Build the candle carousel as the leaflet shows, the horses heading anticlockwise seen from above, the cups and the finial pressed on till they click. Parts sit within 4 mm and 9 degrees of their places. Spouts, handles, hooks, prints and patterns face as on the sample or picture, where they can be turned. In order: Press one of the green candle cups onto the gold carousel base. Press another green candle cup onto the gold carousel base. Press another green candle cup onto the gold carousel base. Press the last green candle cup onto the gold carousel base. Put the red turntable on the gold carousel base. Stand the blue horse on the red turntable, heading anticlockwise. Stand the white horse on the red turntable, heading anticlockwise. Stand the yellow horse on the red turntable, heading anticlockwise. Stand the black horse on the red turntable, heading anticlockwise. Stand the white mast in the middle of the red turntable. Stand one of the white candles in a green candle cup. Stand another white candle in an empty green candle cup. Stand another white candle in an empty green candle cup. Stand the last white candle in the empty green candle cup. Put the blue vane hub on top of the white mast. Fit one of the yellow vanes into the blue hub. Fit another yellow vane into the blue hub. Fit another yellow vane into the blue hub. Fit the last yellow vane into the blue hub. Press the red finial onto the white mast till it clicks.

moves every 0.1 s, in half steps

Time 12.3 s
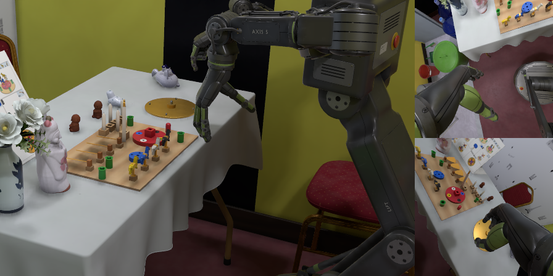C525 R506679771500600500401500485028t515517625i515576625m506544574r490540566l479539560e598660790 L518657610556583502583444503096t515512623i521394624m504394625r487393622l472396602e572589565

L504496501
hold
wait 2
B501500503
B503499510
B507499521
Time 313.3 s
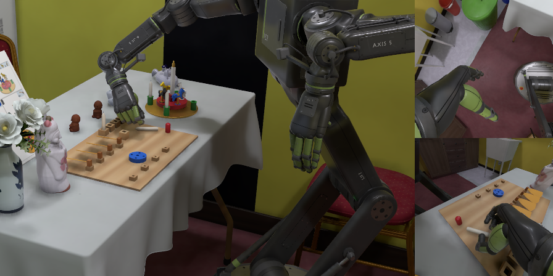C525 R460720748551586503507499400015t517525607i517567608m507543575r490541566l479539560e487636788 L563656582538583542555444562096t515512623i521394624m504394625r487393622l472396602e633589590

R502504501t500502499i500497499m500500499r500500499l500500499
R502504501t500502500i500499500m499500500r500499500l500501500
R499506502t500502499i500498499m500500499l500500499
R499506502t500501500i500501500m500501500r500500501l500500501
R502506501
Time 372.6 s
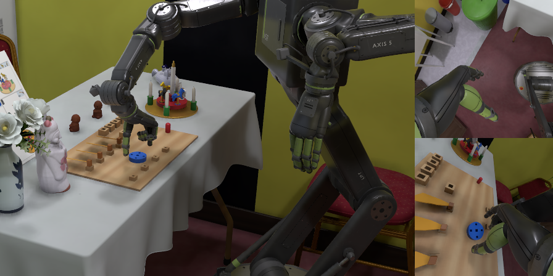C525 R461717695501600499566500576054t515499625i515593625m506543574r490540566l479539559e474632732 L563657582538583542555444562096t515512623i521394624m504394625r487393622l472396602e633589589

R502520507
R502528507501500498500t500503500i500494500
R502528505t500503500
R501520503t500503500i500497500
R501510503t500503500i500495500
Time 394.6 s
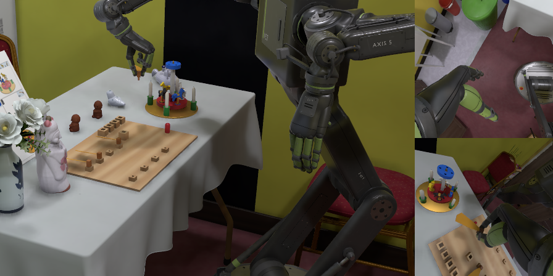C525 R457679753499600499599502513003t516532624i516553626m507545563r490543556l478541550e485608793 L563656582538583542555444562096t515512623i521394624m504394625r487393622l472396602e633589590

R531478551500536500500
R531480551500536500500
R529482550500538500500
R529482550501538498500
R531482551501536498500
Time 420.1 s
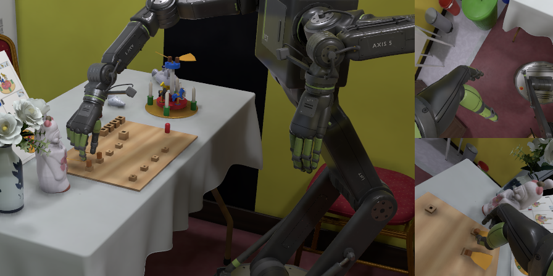C525 R428714674501600500462500407017t515524624i515570625m506543574r490540566l478539560e472630752 L563657582538583542555444562096t515512623i521394624m504394625r487393622l472396602e633589590

R500530500t500504500i500496500
R499522502499500502500i500496500
R501510503t500504500i500496500
R502502501t500504500i500496500
Ri500496500
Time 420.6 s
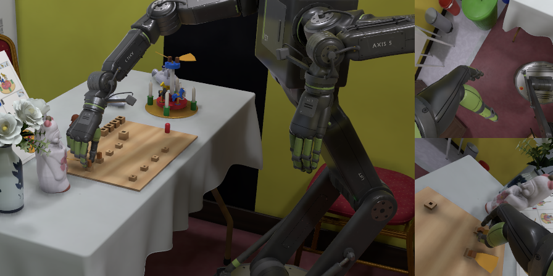C525 R428720674500600500463500407008t515531624i515564625m506543574r490540566l478539560e473634751 L563657582538583542555444562096t515512623i521394624m504394625r487393622l472396602e633589590

Rt499504500i500496500
Ri500495500
Rt500504500i501495500
Rt500504500i500495500
Rt500501500i500499500
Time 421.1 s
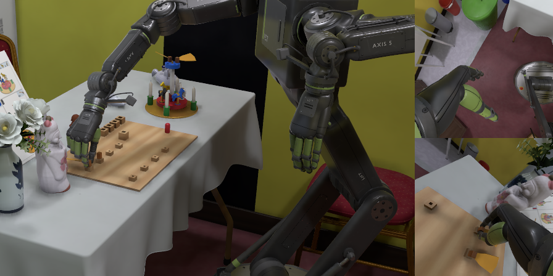C525 R428720674500600499463500407001t515535625i516558626m506544574r490540566l478539560e473634751 L563657582538583542555444562096t515512623i521394624m504394625r487393622l472396602e633589590

Rt501505498i501495498m500500499r500500499l501500499
Rt501510496i502490496m500500497r500500497l501500497
Rt501512496i502488496
Rm500500497r500500497l501500497
R501496503m500500497r500500497
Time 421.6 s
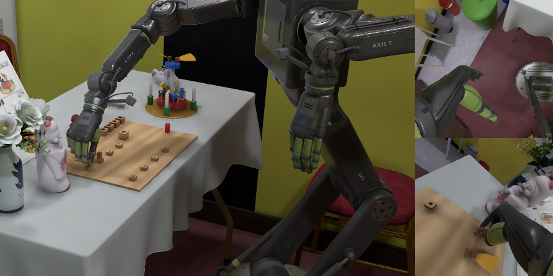C525 R428720674500600499463500407000t515535624i516557625m506544571r490540563l479539556e473634751 L563657582538583542555444562096t515512623i521394624m504394625r487393622l472396602e633589590

R501492503t501512496m500500497l501501498
R501488503m500500497r500500497l500500498
R501484503
R501476503m500500497r500501497l500500498
R501470503
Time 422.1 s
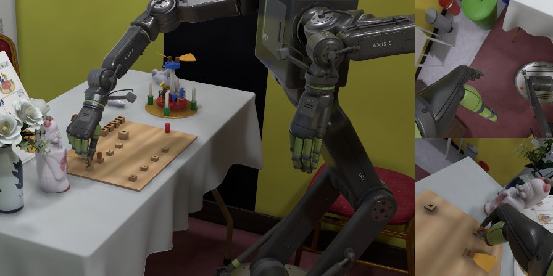C525 R428717674500600499463500407000t515536624i516557625m506544567r490540559l479540553e472631752 L563657582538583542555444562096t515512623i521394624m504394625r487393622l472396602e633589590

R501464503m500500497r500501498l500501498
R501460504
R503460516
R507464530t502511497m500501498r500501499l500501499
R510466552500498500500
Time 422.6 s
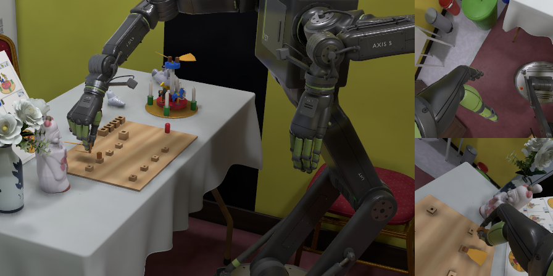C525 R428707677500600500463500407000t515536624i516557625m507544564r490541557l478541551e471624757 L563657582538583542555444562096t515512623i521394624m504394625r487393622l472396602e633589590

R515466575500494500500
R521468594500488500500r499502499
R525468601498482499500
R529472607498476499500
R534474606500472500500
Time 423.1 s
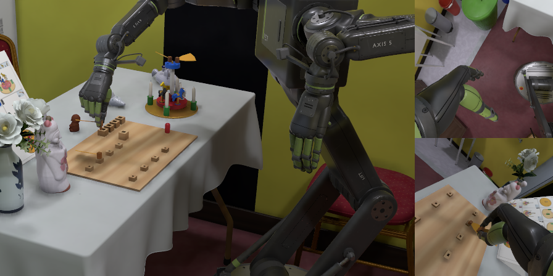C525 R433699701499600499475499403000t515536624i516557625m507545563r489543555l478542551e479620781 L563657582538583542555444562096t515512623i521394624m504394625r487393622l472396602e633589590

R537476603501470498500
R541478603501470498500
R548478601498468499500
R553476600498468499500
R553478598499470497500
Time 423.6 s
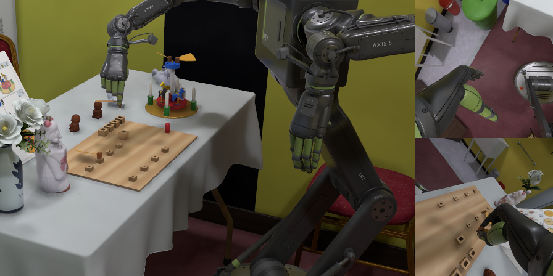C525 R445693729499600498503498400000t515536624i516557625m507545563r489543555l478542551e493619801 L563656582538583542555444562096t515512623i521394624m504394625r487393622l472396602e633589590

R554478596501470498500
R556476595501468498500
R554474595498468499500
R554474596498468499500
R549472597501470498500
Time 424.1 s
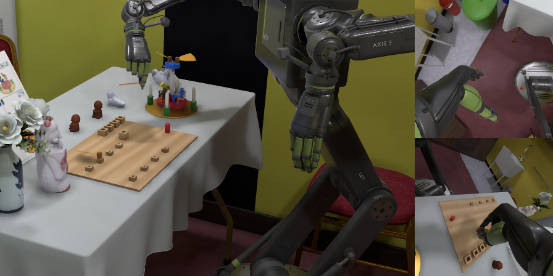C525 R459686754499600496531497405000t515536624i516557625m507545563r489543555l478542551e509616814 L563656582538583542555444562096t515512623i521394624m504394625r487393622l472396602e633589590

R544470600501470498500
R541472603501470498500
R539472602501470498500
R537472601501472498500
R534478598501478498500
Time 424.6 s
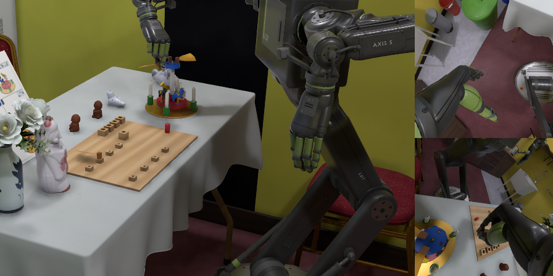C525 R470678782500600496556497417000t515536624i516557625m507545563r489543555l478542551e522614820 L563656582538583542555444562096t515512623i521394624m504394625r487393622l472396602e633589590

R529482590501486498500
R523490575501492498500
R517500556501496498500
R511510537
R504514520503498499500
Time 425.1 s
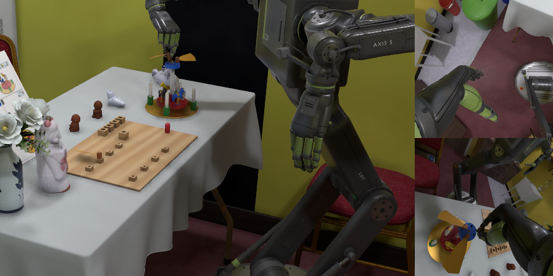C525 R476677800501600495562496421000t515536624i516557625m507545562r489543555l478542551e528613822 L563656582538583542555444562096t515512623i521394624m504394625r487393622l472396602e633589590

R500508506
R500502500
hold
hold
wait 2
R497500497
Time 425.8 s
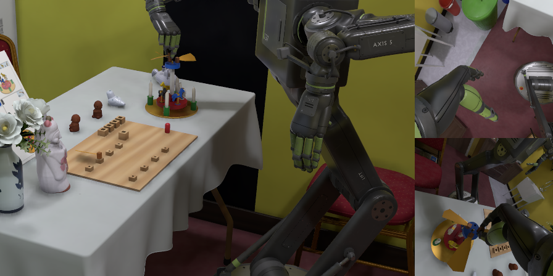C525 R476678801501600496562496422000t515536624i516557625m507545562r489543555l478542551e528613822 L563656582538583541555444562096t515512623i521394624m504394625r487393622l472396602e633589590

R496500494
hold
hold
hold
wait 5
R496500499501506498500
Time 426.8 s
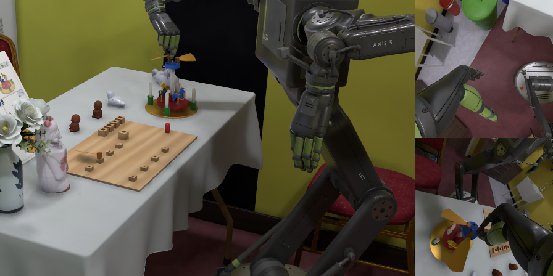C525 R476679801501600496562496422000t515536624i516557625m507545562r489543555l478542551e527613822 L563656582538583542555444562096t515512623i521394624m504394625r487393622l472396602e633589590

R492502499499512496500
R492502499499516496500
R492502499501514496500
R494500498501508498500
hold
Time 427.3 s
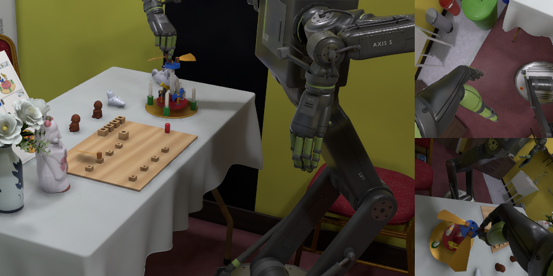C525 R474679801504600496553494415000t515536624i516557625m507545562r489543555l478542551e526613822 L563656582538583541555444562096t515512623i521394624m504394625r487393622l472396602e633589590

hold
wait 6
R500500500
R500502500
R500506500503502499500
R501508498
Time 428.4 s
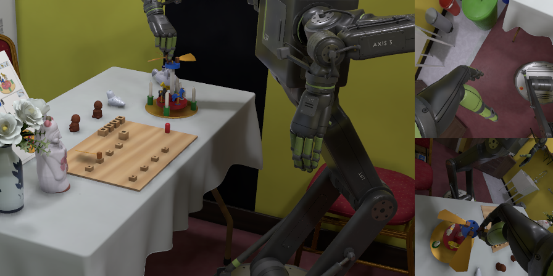C525 R474680801504600497553495415000t515536624i516557625m507545562r489543555l478542551e526613822 L563656582538583542555444562096t515512623i521394624m504394625r487393622l472396602e633589590

R501508498
R501508498
R500506500
R500504500
hold
hold
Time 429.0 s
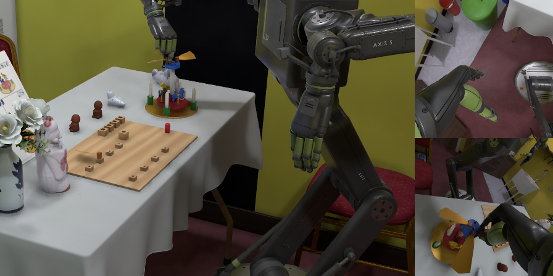C525 R474682801504600497552495415000t515536624i516557625m507545562r489543555l478542551e526613822 L563656582538583542555444562096t515512623i521394624m504394625r487393622l472396602e633589590

Rt503514495i502487494m500500501r500500501
R498504495504502499500t504523491i504478490l501500501
R496506492508504496500t505529487i506472486
R496504492508506496500i506472486
R498504493507504498500t505529487
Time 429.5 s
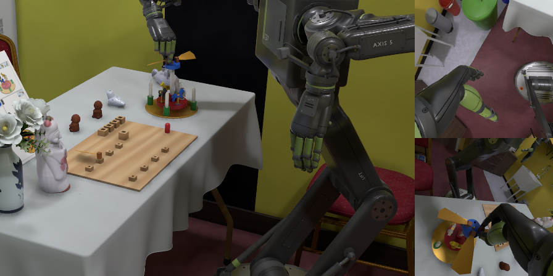C525 R474683800506600500551497414000t515536624i516556625m507545563r490543557l478542551e525613821 L563656582538583542555444562096t515512623i521394624m504394625r487393622l472396602e633589590

Rm500500499r500500499l500500499
R499504497
R498504499
R500504500
R500504500
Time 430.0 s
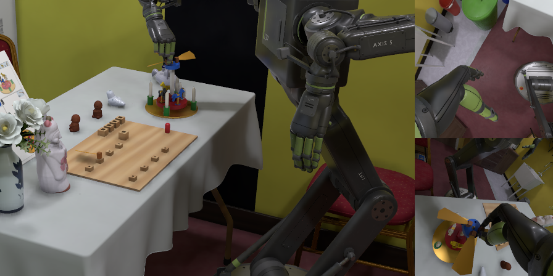C525 R474684799506600503550499413000t515536624i516556625m507545563r490543556l478542551e525614821 L563656582538583542555444562096t515512623i521394624m504394625r487393622l472396602e633589590

R500504500
R498504499
R498506499
R500506500
hold
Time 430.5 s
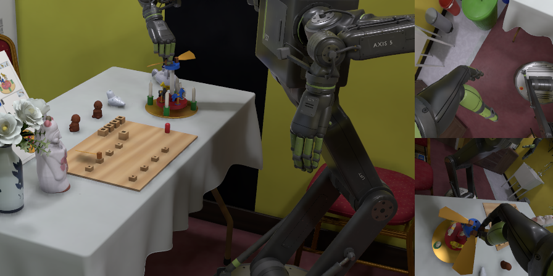C525 R474684799506600502550499413000t515536624i516556625m507545563r490543556l478542551e525614821 L563656582538583542555444562096t515512623i521394624m504394625r487393622l472396602e633589590

hold
hold
R499506502501502498500
hold
R502508501
hold
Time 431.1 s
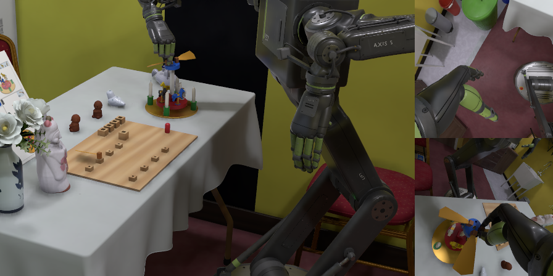C525 R474684799506600502549499413000t515536624i516556625m507545563r490543556l478542551e525614821 L563656582538583542555444562096t515512623i521394624m504394625r487393622l472396602e633589590

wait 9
R501508503
hold
hold
R499502504t502517494i503484493
R499498504t500502500i500498500
R499496502t500498500i500502500
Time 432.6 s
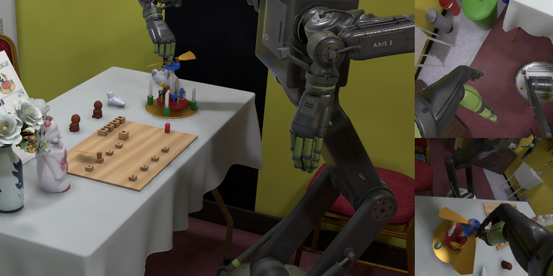C525 R474684800507600503549499413001t515535624i516557626m507545563r490543556l478542551e525614821 L563656582538583542555444562096t515512623i521394624m504394625r487393622l472396602e633589590

R500496500t500496500i499504500
R500492500t500491499i499509499m500500502r500499502l500499501
R498484499t500487500i499515500m500499505r500498504l500499503
R499474497t500491500i499511500m500497506r500497505l501498506
R499466496i500505500m500500505r500499506
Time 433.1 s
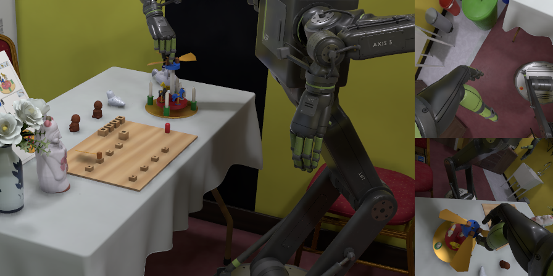C525 R474681800507600503549499413019t515523624i515571625m507543567r490541560l478540554e526613822 L563656582538583541555444562096t515512623i521394624m504394625r487393622l472396602e633589590

R496468486m500500506l501500502
R490472473m500500505r500500504l500500502
R481478451m500500502r500500502
R473480432498502499500m500500502r500500502l500500502
R464486414498504499500l501500502
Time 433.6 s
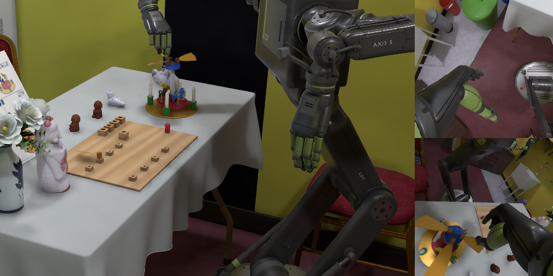C525 R471674790507600502549499413021t515522624i515572625m507543573r490540565l478539558e523613821 L563656582538583541555444562096t515512623i521394624m504394625r487393622l472396602e633589590

R459490404500508500500
R456498399499516502500
R454506398499522502500e452500479
R453516402499526502500e453500476
R450526405499530504500e454508474
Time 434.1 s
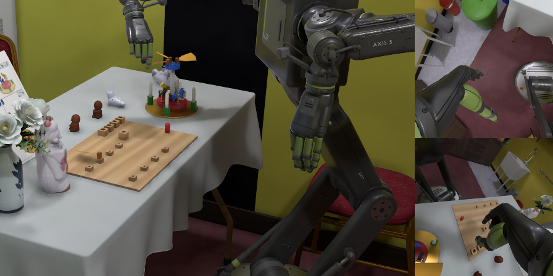C525 R458676760506600501532499405021t515522624i515572625m507543574r490541566l479539559e510614815 L563656582538583542555444562096t515512623i521394624m504394625r487393622l472396602e633588590

R451536407499530504500
R453540408499530504500
R455544409499532504500
R459546408499532504500
R462546407501532504500
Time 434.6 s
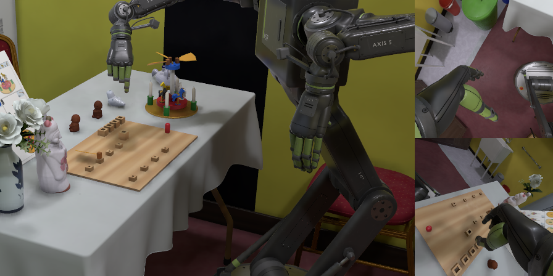C525 R447686737505600499507499400021t515522624i515572625m507543574r490541566l479539559e497619805 L563656582538583542555444562096t515512623i521394624m504394625r487393622l472396602e633589590

R465544406501532504500
R467544404501530504500
R470542403501530504500
R470542401501532504500
R471542404501530504500
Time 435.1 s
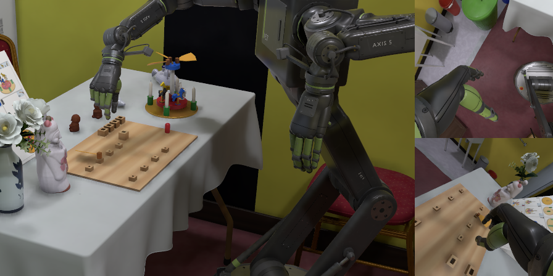C525 R439697711503600499478500402021t515522624i515572625m507543574r490541566l479539559e485624790 L563656582538583542555444562096t515512623i521394624m504394625r487393622l472396602e633589590

R475544407499526504500
R476544416499520502500
R481544430501512503500e471516429
R486538449501506503500e481514443
R491530471499504502500
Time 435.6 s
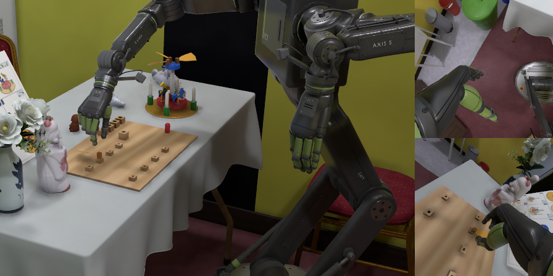C525 R433709689501600499464500407021t515522624i515572625m507543574r490541566l479539559e476628771 L563657582538583542555444562096t515512623i521394624m504394625r487393622l472396602e633588590

R498522489499502502500
R501512498
hold
hold
hold
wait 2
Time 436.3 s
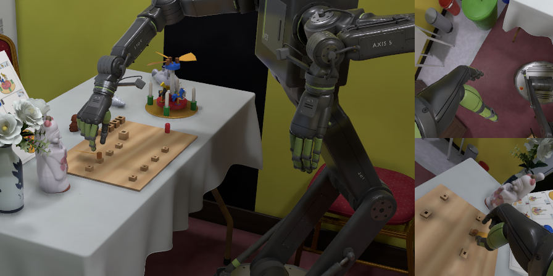C525 R433712687501600499463500407021t515522624i515572625m507543574r490541566l479539559e476630769 L563657582538583542555444562096t515512623i521394624m504394625r487393622l472396602e633588590

R502496507
hold
hold
hold
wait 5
R502510501t500504500i500496500
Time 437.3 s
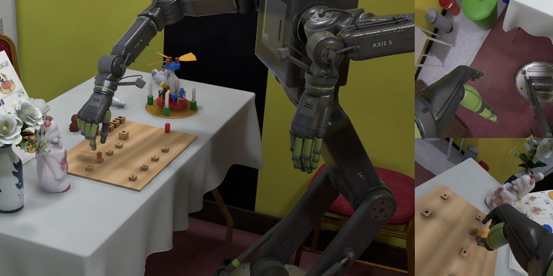C525 R433712688501600499463500407021t515522624i515572625m507543574r490541566l479539559e476630769 L563657582538583542555444562096t515512623i521394624m504394625r487393622l472396602e633588590

R501522498
R501532496t500504500i500496500
R503532499t500503500i500496500
R502524501t500503500i500496500
R501512503t500503500i500496500
